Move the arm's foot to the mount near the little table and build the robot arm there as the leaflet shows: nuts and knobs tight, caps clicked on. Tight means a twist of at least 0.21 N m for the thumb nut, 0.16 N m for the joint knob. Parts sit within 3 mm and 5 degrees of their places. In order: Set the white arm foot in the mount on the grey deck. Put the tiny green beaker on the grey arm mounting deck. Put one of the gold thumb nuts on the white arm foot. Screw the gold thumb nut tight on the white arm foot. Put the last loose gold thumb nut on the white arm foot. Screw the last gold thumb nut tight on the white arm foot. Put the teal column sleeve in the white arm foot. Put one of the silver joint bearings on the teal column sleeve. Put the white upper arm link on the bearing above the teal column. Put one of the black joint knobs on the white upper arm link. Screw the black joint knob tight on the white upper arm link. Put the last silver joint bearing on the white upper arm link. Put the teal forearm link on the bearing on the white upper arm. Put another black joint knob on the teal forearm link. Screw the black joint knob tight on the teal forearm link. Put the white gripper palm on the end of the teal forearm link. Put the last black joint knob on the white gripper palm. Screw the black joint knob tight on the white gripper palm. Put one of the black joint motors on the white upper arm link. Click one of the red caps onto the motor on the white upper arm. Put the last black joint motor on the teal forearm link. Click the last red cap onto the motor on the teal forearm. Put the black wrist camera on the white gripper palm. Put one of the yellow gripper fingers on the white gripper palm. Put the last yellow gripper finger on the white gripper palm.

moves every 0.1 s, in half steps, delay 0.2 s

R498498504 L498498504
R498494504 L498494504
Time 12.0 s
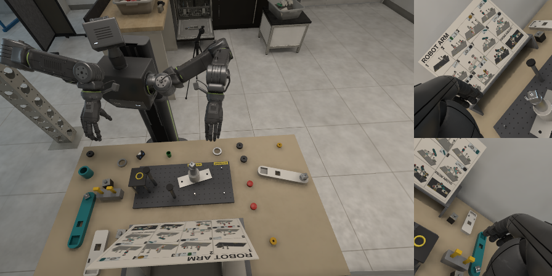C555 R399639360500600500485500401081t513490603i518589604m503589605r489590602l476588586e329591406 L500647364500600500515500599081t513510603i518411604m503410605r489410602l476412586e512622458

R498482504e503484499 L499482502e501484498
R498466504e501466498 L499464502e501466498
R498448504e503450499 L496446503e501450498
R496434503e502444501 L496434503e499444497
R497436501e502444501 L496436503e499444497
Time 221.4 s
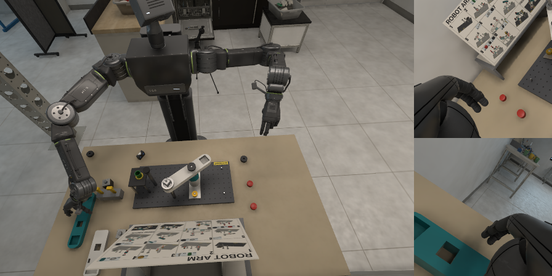C555 R352717303501598479400500496080t512493604i518585605m504585606r490542589l483533573e354636375 L554654370501600500520500598051t513492605i520429605m505429605r492466555l482467550e572630463

Rr500514498l499524494
Rr500508499l500510495
R498508504t500509501i500495501m500496500r500499499l500498501
R495526504
R495542504i500495501m500496500r500496500l500496502
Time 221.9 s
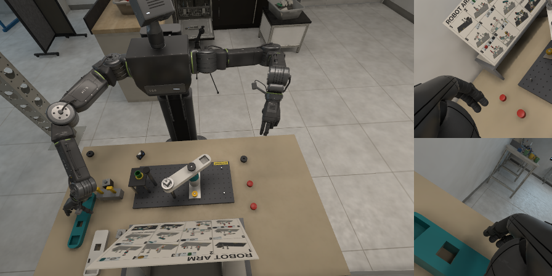C555 R352717303501598479400500496081t512490603i517589604m503589606r489589602l477585587e354636375 L554654370501600500520500598051t513492605i520429605m505429605r492466555l482467550e572630463

R496548503i500495500m500496500r500496500
R499538502m500496500
Rm500496500
Rm500497500
R498500504
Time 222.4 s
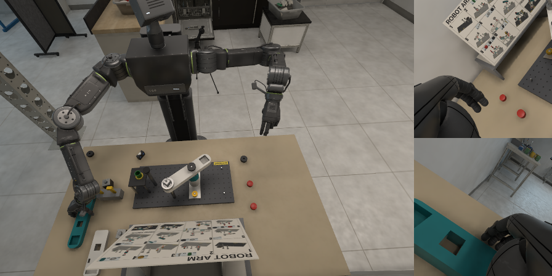C555 R352725303501598480400500496070t513499604i517580605m503582605r490581602l476581589e357641375 L554654370501600500520500598051t513492605i520429605m505429605r492466555l482467550e572630463

hold
hold
Rt500504500i500497500m500498500r500498500l500498501
Rt500510500i500491500m500492500r500492500l500493502
Rt500513500i500487500m500488500r500489500l500489502
Rt500511500i500489500m500488500r500489500l500492501
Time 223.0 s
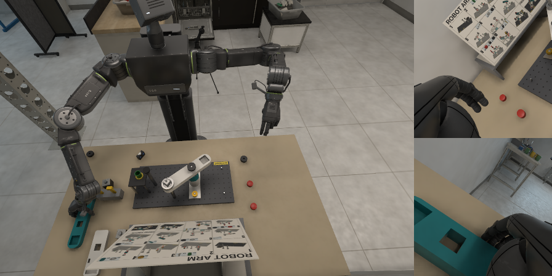C555 R352725303501598480400500496066t513500604i517578605m503579605r490580602l476580590e357642375 L554654370501600500520500598051t513492605i520429605m505429605r492466555l482467550e572630463

Ri500497500m500499500l500495500
Rt501523497i500490499m500497499
Rt503539489i500481497m500493498r500496499
Rt504545483i500477495m501489497r500494499l500496500
Ri500476495
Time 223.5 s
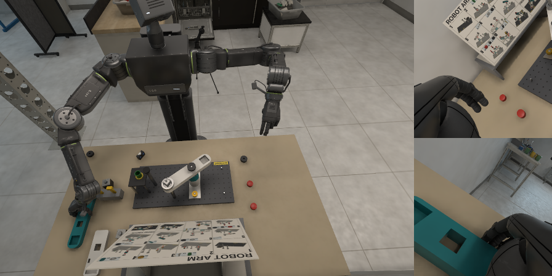C555 R352725303501598479400500496048t513510605i517569605m503570605r490570603l476569592e357642375 L554654370501600500520500598051t513492605i520429605m505429605r492466555l482467550e572630463

Rt504545482i500473494m501486497
Rt503541485i500475495m500487498l501495501
Rt501535489i500479496m500489498r501495499
Rt500528493i499484498m500493499r500496500l501497500
Rt498520496i500488499m500495499r500497500l501499500
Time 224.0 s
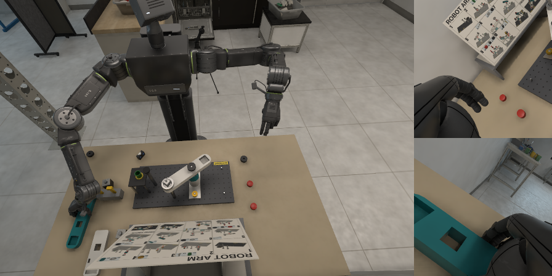C555 R352725303501598479400500496046t514511605i518569605m503569605r490569602l477568592e357642375 L554654370501600500520500598051t513492605i520429605m505429605r492466555l482467550e572630463

Rt497515497i500491499m500496499r500498500
R499488502t497510499i500494500m500498500r500499500l500499500
R499468502t497512499i500492500m500497500l500499500
R501440503t499521497i500489499m500495499r501498500
R505416503t501534491i500483497m501492498r501496500l500498500e476444507
R517394507498496499500t504546482i500476494m501488497r501494499l500497500e471432507
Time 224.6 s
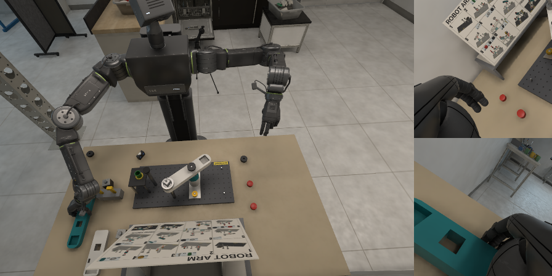C555 R351723303501598479400500496048t512509605i517569606m503569605r489569602l477568592e356641375 L554654370501600500520500598051t513492605i520429605m505429605r492466555l482467550e572630463

R533380511500490500500t504546482i500475494r500494499e469424511
R552378517500484500500t504544483l500496501e475424514
R570382521500478500500t503540486i499478495m500489498e488416510
R587390524500474500500t501534491i499481497m500491499r500496500e499420506
R599402528500472500500t499525494i499486498m500494499r500497500l500499500e512420502
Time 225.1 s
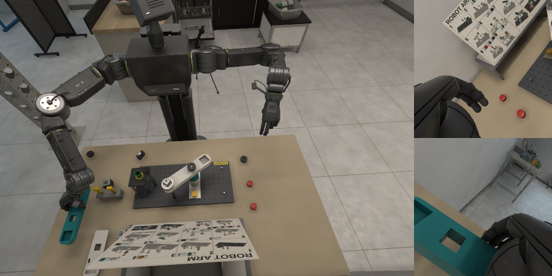C555 R358701305502598479401500490046t513511605i518569605m504569605r490569602l477568592e350627377 L554654370501600500520500598051t513492605i520429605m505429605r492466555l482467550e572630463

R608412530501468498500t498519497i500489499m500495500r500498500l501500500e526418498
R614422533503466499500t498514498i500492500m500496500e536420496
R618430533502464501500t498512499i500493500m500497500r501499500e541428495
R623438533502464501500t499515498i500492499l500500499e551430493
R626444535500464500500t500523496i500488498m501495499r500498500l499500500e556438493
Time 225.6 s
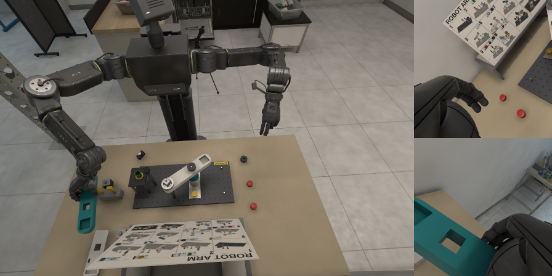C555 R380682310507598480405500468048t512509605i517569606m503569606r489569602l477569592e352610378 L554654370501600500520500598051t513492605i520429605m505429605r492466555l482467550e572630463

R629450535501462498500t503536490i500481497m501491498r500496499l500498500e558446493
R631456535501460498500t505547482i500475494m501487497r500494499l500496501e569446494
R632460536503460499500t505546482e572450493
R632466536502460501500t504543484i500476494m500488497e573462491
R632470536500460500500t503539487i500478495m500489497l500498500e569476489
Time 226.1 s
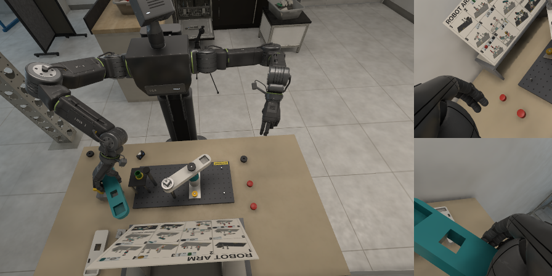C555 R407671317512598482417499444046t512510605i517569605m504569606r490569602l477568592e363597377 L554654370501600500520500598051t513492605i520429605m505429605r492466555l482467550e572630463

R632478536501460498500t501532491i500482497m500491498r500496500l500499500e569484489
R628484536501462498500t500524495i500487498m500494499r500497500e567492488
R616494532501466498500t499518497i500490499m500496499r500498500e566500487
R597508527501470498500t499514498i500492499m500497499r500499500e559508486
R568524520501478498500t499512499i500493500
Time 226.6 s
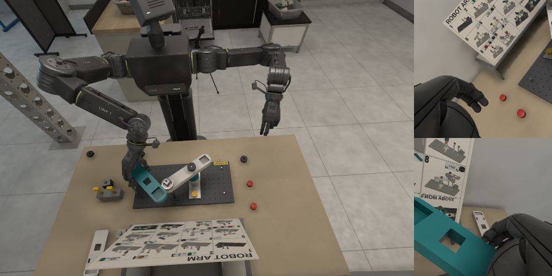C555 R435666325515598487436499423047t513510605i518569605m503569605r490569602l477568592e378591375 L554654370501600500520500598051t513492605i520429605m505429605r492466555l482467550e572630463

R536538513t499515498i500491499
R512536507t500525495i500487498m500494499r500498500e511532483
R501522503t502538488i500480496m500490498r500496500e502526488
Rt504547481i499475494m501487497r501494499l500498500
R496500503498500499500t504546482
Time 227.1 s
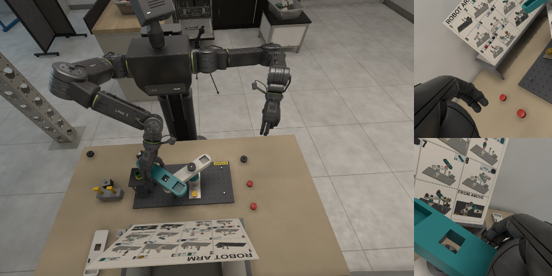C555 R447672328517598489446500416047t512509604i518569605m503569605r490569602l477568592e387594372 L555654370501600500520500598051t513492605i520429605m505429605r492466555l482467550e572630463

Rt504543484m501488498
Rt503538488i500479496m500490498r500495500
Rt501531492i501483498m500492499r500496500
R495500504499498497500t500522496i501488499m500495500r500498500
R493502505497496496500t499515498i500491500m500496500l500499500
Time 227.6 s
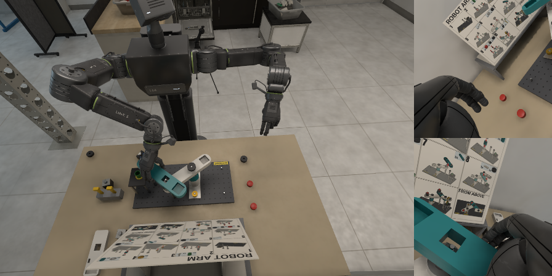C555 R447673328517598489446500416046t513511605i517569605m503569605r490569602l477568592e386596372 L555654370500600500520500598051t513492605i520429605m505429605r492466555l482467550e572630463

R493504505497494494500t499511499i500493500m500497500r500499500
R495506504497492494500t499511499
R496508503t500517498i500491499m501496499
R496510503t501530493i500485497m501493498r500497500l500498500
R496512503t503543485i500477495m501489497r500495499l500497500
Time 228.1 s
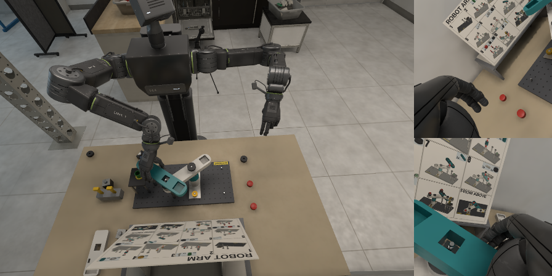C555 R446674328521597488449500414048t512509605i517569606m503569606r490569602l477568592e384596372 L554654370501600500520500598051t513492605i520429605m505429605r492466555l482467550e572630463

R498512504498500499500t504547481i500474494m500487497r501494499
R499512502t504545482l500496500
R499514502t503542485i499476495m500489498
R499512502t502536489i499480496m500491498r500496500
R499512502t500528493i500484498m500493499r500497500
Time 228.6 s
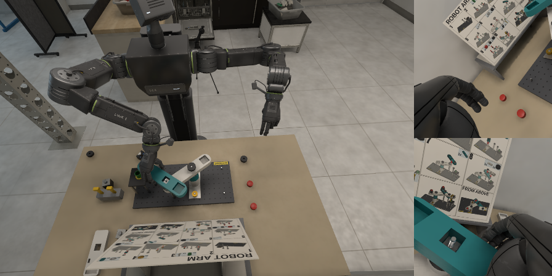C555 R446677328522597487450500414046t513511605i518569605m503569605r490568602l476567591e384598371 L554654370501600500520500598051t513492605i520429605m505429605r492466555l482467550e572630463

R497512501t499521496i500488499m501495500r500498500l501498500
R497510501t499516497i500491499m501496499
R497506501t498513498i500493499m501497499r500499500
R499502502t498512498
R499500502500498500500t499519497i500490499m500496500
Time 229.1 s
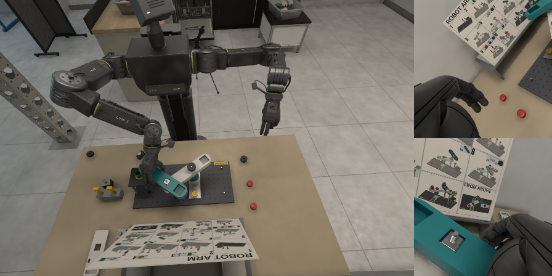C555 R446680328522597487450500413047t513509604i517569605m503569605r490569602l477567591e384600370 L554654370501600500520500598051t513492605i520429605m505429605r492466555l482467550e572630463

Rt500531493i500484498m500493499r500497500
Rt503543485i500476495m500489498r500495499l500497501
Rt503546482i500474494m500488497r501494499
Rt501525495i500487498m500494499r500497500l500498500 L496512495500498500500
Rt500499500i500501500m501500500r500501500l500500499 L489536483500494500500
Rt500498500m500501500l500501499 L481566467500490500500
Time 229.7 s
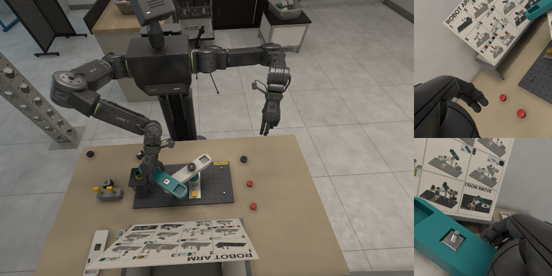C555 R446680328522597487451500413046t513511604i517569605m503569605r490568602l477567592e385600370 L554654370501600500520500598051t513492605i520429605m505429605r492466555l482467550e572630463

R499496502t500498500i500502500m500502500r500502500l500502500 L473590456500486500500
R497486501t500498500i500502500m500502500r500503500l500503500 L468604449500484500500
R492472498t500498500i500503500m500503500r500503500l500503500 L467614446500484500500
R479460484500496500500t500492500i500508500m500508500r500508500l500511499e480476512 L467616444497484501500
R457456466501490503500t500492500m500508500r500508500l500511498 L465618443497484501500
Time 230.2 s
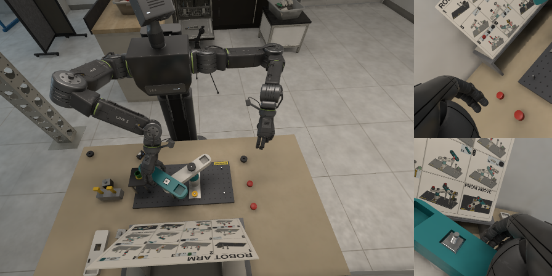C555 R446679328522597487451500413053t513507604i517572605m503571605r489571602l477570591e384600370 L551670361500600501511499599051t513492605i520429605m505429605r492466555l482467550e573629457

R436458446502482505500l500507498 L465618443497482501500
R417460431503476506500r500503500e421504517 L465620443498482499500e488506399
R401464422503474506500t499500500e411520518 L465616443498482499500e482512393
R391466419503472506500t500501500 L466612445498484499500e475520394
R386468424502470508500 L470602450498484499500e472526404
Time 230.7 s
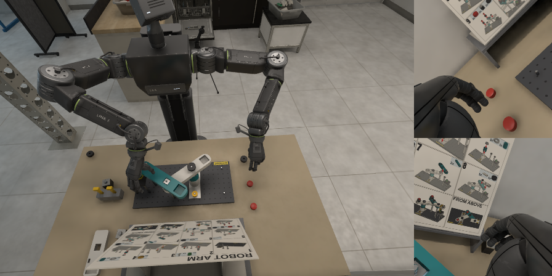C555 R435671318520598491460500408069t513498604i517579605m503580605r489580602l477578590e375597373 L544696349499600501499499600051t513492605i520429605m505429605r492466555l482467550e573629440

R383468431502468510500 L472592458498486499500e470532416
R379470438502468510500e426534524 L480568469e475528437
R374470447500466509500 L487538482498494499500
R367472461500466509500
R363470477499464511500
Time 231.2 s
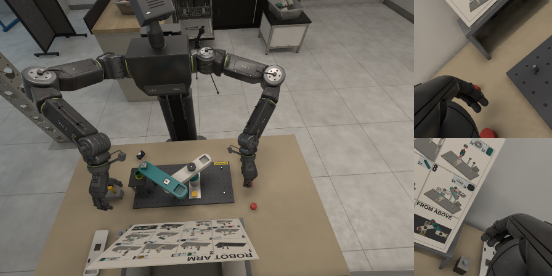C555 R412664302515599498482501402068t513499604i517579605m503580605r489580602l477578591e358601378 L539715339500600501489499599051t513492605i520429605m505429605r492466555l482467550e568634421

R364470496499464511500
R366472517499466511500
R373474539499468511500e430514564
R381476561499470511500
R392478583500474509500
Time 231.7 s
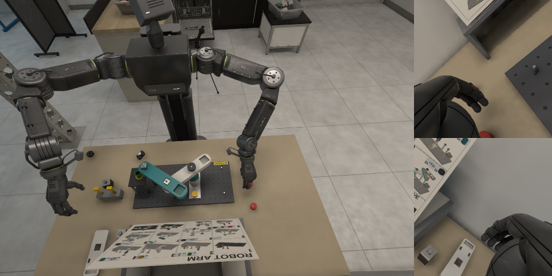C555 R383659299508600501507500400068t513499604i517579605m503580605r489580602l477578591e342607387 L539716338500600500488500599051t513492605i520429605m505429605r492466555l482467550e567635419

R403480598501476507500
R414484611499480506500
R424486618500484504500
R434488624500486504500
R443490628503488504500
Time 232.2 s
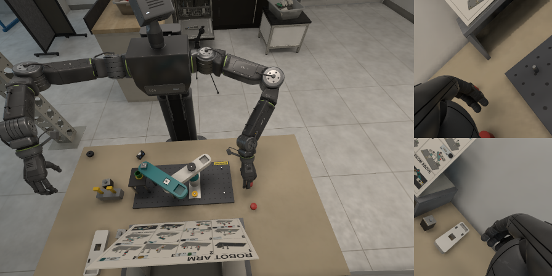C555 R361655317502600500525499403068t513499604i517579605m503580605r489580602l477578591e325612406 L539716338500600500488500599051t513492605i520429605m505429605r492466555l482467550e567635419

R449494629503490504500
R457496629
R464502619504496502500e490574595
R471506605
R481510578
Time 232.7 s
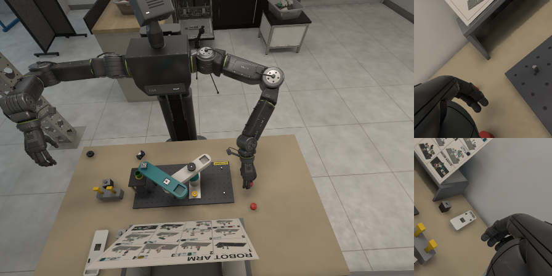C555 R349653343500600499531499405068t513499604i517579605m503580605r489580602l477578591e315626431 L539716338500600500488500599051t513492605i520429605m505429605r492466555l482467550e567635419

R489506546502498501500
hold
hold
hold
hold
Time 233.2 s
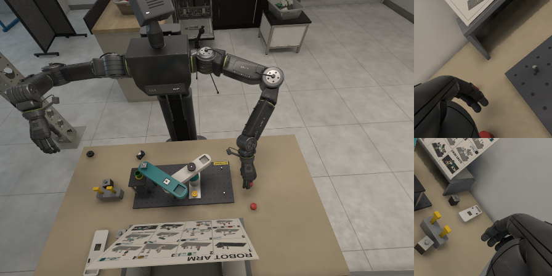C555 R345654355500600500533500405068t513499604i517579605m503580605r489580602l477578591e315637443 L539716338500600500488500599051t513492605i520429605m505429605r492466555l482467550e567635419

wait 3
R503498504 L502500501
hold
hold
L501498503
hold
hold
B500499501
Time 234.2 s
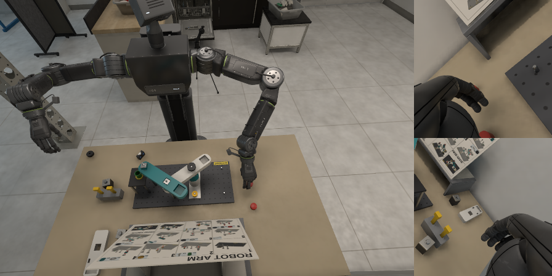C555 R345654356500600500533500405068t513499604i517579605m503580605r489580602l477578591e315637443 L539716338500600500488500599051t513492605i520429605m505429605r492466555l482467550e567635419

B501495508
B504486521
B507475535
B510466548
R489504499 B512459559
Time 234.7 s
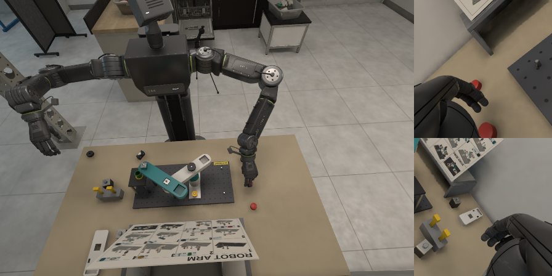C555 R347654351499600500537500407068t513499604i517579605m503580605r489580602l477578591e313637439 L541717342499600500484500599051t513492605i520429605m505429605r492466555l482467550e566635422

B514454567
B515452571
B515452571
B514454568
B513457563
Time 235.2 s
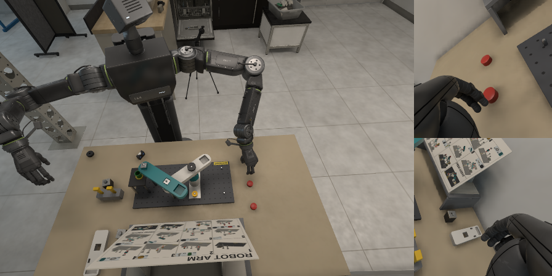C555 R353654320500600500558500418068t513499604i517579605m503580605r489580602l477578591e301637400 L543716358500600500461500592051t513492605i520429605m505429605r492466555l482467550e550635441

B511463554
B508471541
B505481527
B503491513
hold
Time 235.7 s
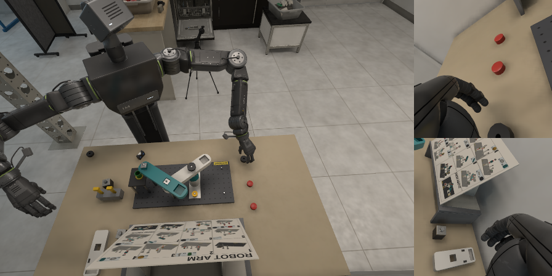C555 R364655296500600500573500432068t513499604i517579605m503580605r489580602l477578591e297637362 L543716371500600500443500582051t513492605i520429605m505429605r492466555l482467550e532635456

hold
hold
hold
hold
hold
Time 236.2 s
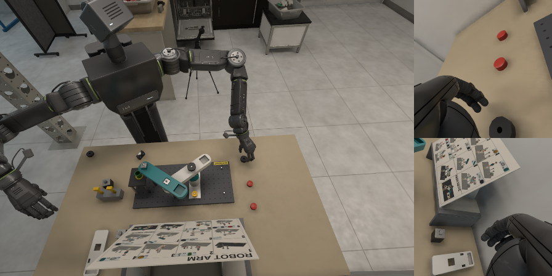C555 R366654295500600500574500433068t513499604i517579605m503580605r489580602l477578591e297637358 L544716373500600500442500581051t513492605i520429605m505429605r492466555l482467550e530635457

hold
hold
L502518505
L503538506
L503550506500498500500
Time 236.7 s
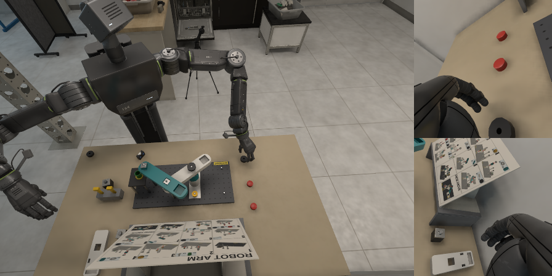C555 R366654295500600500574500433068t513499604i517579605m503580605r489580602l477578591e297637358 L544716373500600500442500581051t513492605i520429605m505429605r492466555l482467550e530635457

L502546505
L500532504
hold
L499504502498500499500
hold
